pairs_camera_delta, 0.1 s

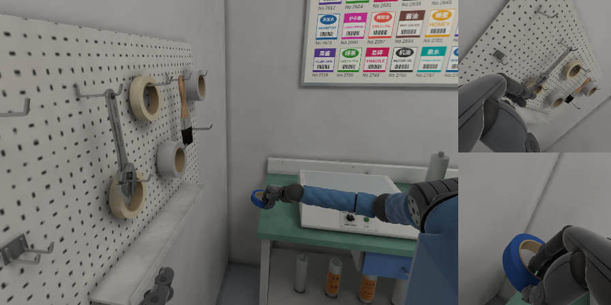R 165 226 1170, -29 75 59, -8 -64 77, 13, tips 16 30 124, 25 59 125, 6 60 124, -13 42 57. L -13 147 245, 40 -19 90, 92 16 -37, 96, tips 17 13 122, 29 -106 124, 6 -107 125, -18 -107 121. Camera 762, -1 -94 -33

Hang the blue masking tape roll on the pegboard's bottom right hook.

R: position x=-16 y=-31 z=-22 rotation rx=+2.2 ry=-3.4 rz=+7.9 grip=-12 thumb thumb_x=+6 thumb_y=+30 thumb_z=-12 index index_x=-1 index_y=-16 index_z=-7 middle middle_x=+0 middle_y=-12 middle_z=-6 ring ring_x=+0 ring_y=+1 ring_z=+0 | L: position x=+0 y=+0 z=+0 rotation rx=+0.1 ry=+0.0 rz=+0.0
